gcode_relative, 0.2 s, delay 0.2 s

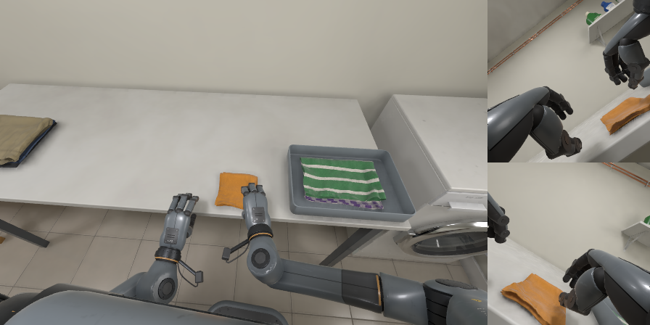R 452 53 873, 66 25 -71, 71 8 70, 18, tips 17 30 123, 25 65 124, 6 64 124, -14 63 121. L 393 210 867, 83 0 -55, -55 -2 -83, 46, tips 17 -16 123, 26 -78 125, 6 -78 125, -15 -78 121. Base. Head 9 52. Camera 124 11 1467, 61 9 -78, 15 -99 0

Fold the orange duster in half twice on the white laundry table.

T1 G91 G1 X9.9 Y10.2 Z-4.8 A-3.7 B5.4 C-1.5 S7.0
T1 M100 (thumb) 0.0 2.8 0.1
T1 M100 (index) -0.2 -2.4 0.0
T1 M100 (middle) 0.0 -2.8 0.1
T1 M100 (ring) 0.3 -3.2 0.0
T2 G91 G1 X0.0 Y0.0 Z0.0 A0.0 B0.0 C0.0 S45.8
